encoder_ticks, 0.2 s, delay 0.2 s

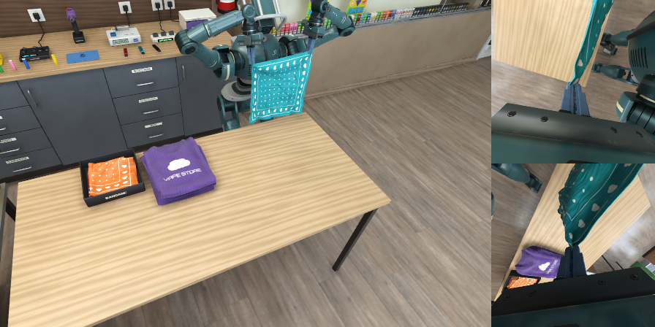R joints 146 45 -83 117 -51 106 -58, 282 -159 440, 35 -1 -94, 64 74 23, 3. L joints 140 50 -79 114 134 -105 -13, 282 164 439, 20 -16 -97, -98 -2 -19, 2. Torso joints 354. Base. Camera 1437 -784 1102, -61 34 -72, 43 90 6
3713,2563,1105,3382,1464,3253,1385,3,3635,2621,1145,3344,3573,858,1903,2,354,0,0,2048

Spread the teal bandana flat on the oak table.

3715,2562,1110,3385,1475,3256,1388,0,3639,2617,1149,3347,3580,851,1905,1,354,0,0,2048
